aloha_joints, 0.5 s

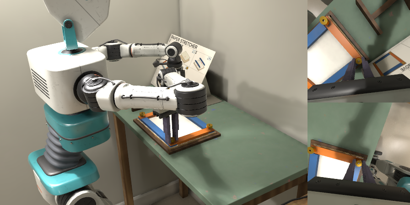R joints 102 64 -107 134 -91 82 158, 323 -238 48, 0 0 -100, -100 -3 0, 25. L joints 83 5 -81 64 80 -95 -158, 531 1 49, 0 0 -100, 60 80 0, 23. Torso joints 338. Base. Camera -365 -1206 771, 49 76 -43, 82 -56 -7
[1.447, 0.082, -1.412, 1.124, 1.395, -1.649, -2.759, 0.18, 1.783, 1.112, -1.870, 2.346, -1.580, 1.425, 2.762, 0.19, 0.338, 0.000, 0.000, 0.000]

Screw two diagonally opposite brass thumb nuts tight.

[1.467, 0.084, -1.438, 1.125, 1.423, -1.637, -2.661, 0.26, 1.786, 1.113, -1.863, 2.346, -1.573, 1.431, 2.666, 0.31, 0.336, 0.000, 0.000, 0.000]
